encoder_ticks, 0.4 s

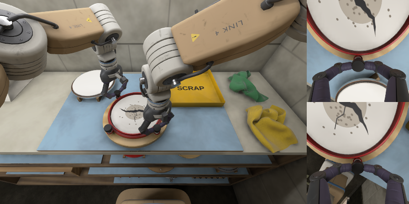R joints 125 -13 -122 95 -48 28 -102, 346 -12 69, 1 0 -100, 52 -86 0, 22, tips 0 -20 130, 0 18 130. L joints 107 -5 -128 42 -73 38 96, 522 161 68, 0 0 -100, -75 66 0, 21, tips 0 20 130, 0 -18 131. Torso joints 423. Base. Head 0 49. Camera 110 1 489, 66 0 -76, 0 -100 0
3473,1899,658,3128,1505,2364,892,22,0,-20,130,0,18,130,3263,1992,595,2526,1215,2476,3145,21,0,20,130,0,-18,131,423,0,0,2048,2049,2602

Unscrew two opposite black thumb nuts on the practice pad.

3475,1897,650,3131,1519,2367,408,7,0,-12,126,0,6,125,3258,1984,581,2507,1216,2494,3627,6,0,13,126,0,-6,125,424,0,0,2048,2050,2603
